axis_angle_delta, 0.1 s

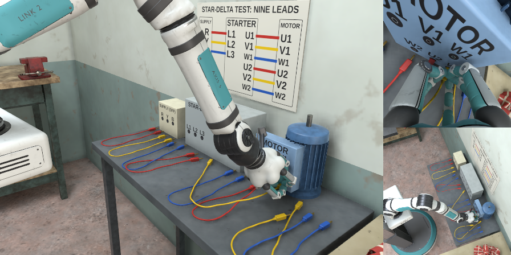R 658 -348 54, 70 -17 -69, -43 -87 -22, 6, tips 0 -11 139, 6 -3 137, 5 7 139, -4 13 141, -11 -9 141. Base. Camera -56 -674 493, 69 63 -35, 68 -74 0

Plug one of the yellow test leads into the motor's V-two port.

position: -0.1 0.0 0.1; rotation: 0.15 0.99 -0.04 0.1; gripper: 0.0; thumb: 0.0 0.1 0.0; index: -0.1 0.0 0.0; middle: 0.0 -0.1 0.0; ring: 0.0 -0.1 0.0; little: 0.1 0.0 0.0
base: 0.0 0.0 0.0
